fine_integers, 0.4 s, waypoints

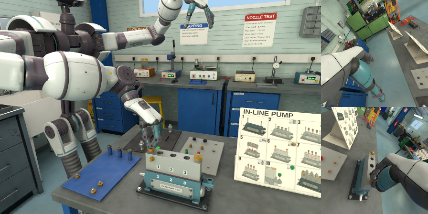R 598 -249 193, -1 -2 -100, 95 -32 0, 0, tips 23 48 152, 33 69 153, 9 65 152. L 637 371 631, -1 0 -100, -96 -27 1, 119, tips 21 14 152, 30 -130 154, 6 -130 154. Base. Camera 872 -818 540, -36 88 -32, 93 37 -3
59750,-24857,19350,25357,18290,-266,0,2267,4845,15212,3295,6931,15349,906,6468,15175,63728,37098,63101,25019,-18911,-99,11900,2148,1364,15190,2991,-12959,15360,582,-13010,15449,0,0,0

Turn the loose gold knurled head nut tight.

59689,-25057,19252,17863,25792,-90,633,2154,4518,15324,3359,7059,15469,900,7201,15465,63711,37041,63181,25029,-18919,-100,11900,2148,1365,15190,2991,-12958,15360,582,-13010,15449,-5,-3,-6
